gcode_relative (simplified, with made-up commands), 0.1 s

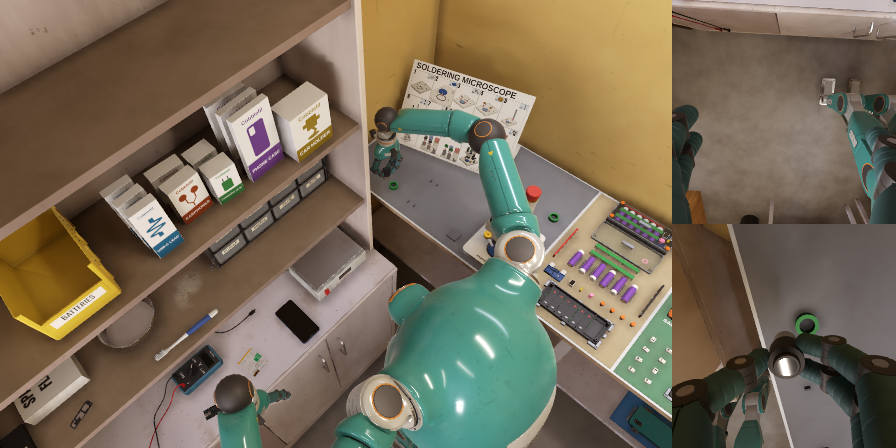R 564 -361 109, 1 1 -100, -15 -99 -1, 19, tips 0 -18 145, 12 17 146, -12 18 147. L 223 421 205, 0 0 -100, 0 -100 0, 126, tips 0 75 145, 12 -74 147, -12 -74 147. Base. Camera -127 375 1350, 44 -32 -84, -69 -72 -9

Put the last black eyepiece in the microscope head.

T1 G91 G1 X-3.7 Y0.8 Z3.0 A0.0 B0.0 C0.0 S3.9
